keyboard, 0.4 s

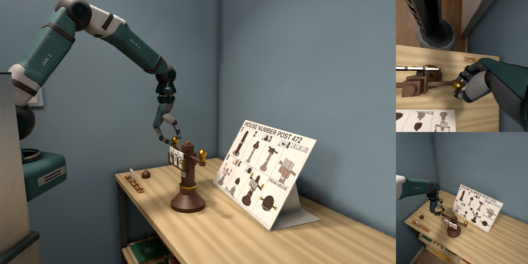R -87 236 1073, 59 80 -11, -79 60 14, 18, tips 14 30 124, 24 65 125, 6 62 124. Base. Camera 1278, 0 19 98, 100 0 0

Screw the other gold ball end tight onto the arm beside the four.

> d3 w2 e48 x16 thumb 1 5 -1 index -1 -3 -1 middle 0 -2 0
